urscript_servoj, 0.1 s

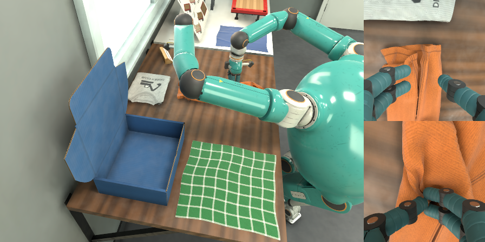R joints 132 29 -81 91 101 -86 -59, 446 95 33, 0 0 -100, -86 52 0, 0, tips 0 -4 141, 12 7 144, -12 6 144. L joints 125 79 -75 89 -74 90 -12, 588 266 128, 12 -14 -98, 62 -76 18, 34, tips 0 26 146, 12 -25 147, -12 -25 147. Torso joints 315. Base. Camera -168 923 825, 53 -45 -72, -64 -77 1
servoj([2.2998, 0.5017, -1.4145, 1.5818, 1.7669, -1.5017, -1.0273]) # right
rq_move(255) # right
set_thumb([0.000, -0.004, 0.141]) # right
set_index([0.012, 0.007, 0.144]) # right
set_middle([-0.012, 0.006, 0.144]) # right
servoj([2.1875, 1.3838, -1.3128, 1.5498, -1.2968, 1.5652, -0.2008]) # left
rq_move(186) # left
set_thumb([0.000, 0.026, 0.146]) # left
set_index([0.012, -0.025, 0.147]) # left
set_middle([-0.012, -0.025, 0.147]) # left
set_torso([0.315])
set_base([0.000, 0.000, 0.0000])

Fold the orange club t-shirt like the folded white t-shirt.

servoj([2.3247, 0.5020, -1.4045, 1.5827, 1.7881, -1.5201, -1.0467]) # right
set_thumb([0.000, 0.018, 0.127]) # right
set_index([0.012, -0.013, 0.134]) # right
set_middle([-0.012, -0.013, 0.134]) # right
servoj([2.1900, 1.3842, -1.3119, 1.5494, -1.2963, 1.5674, -0.2006]) # left
rq_move(185) # left
set_thumb([0.000, 0.027, 0.146]) # left
set_middle([-0.012, -0.025, 0.146]) # left
set_torso([0.314])
set_base([0.000, 0.000, -0.0001])
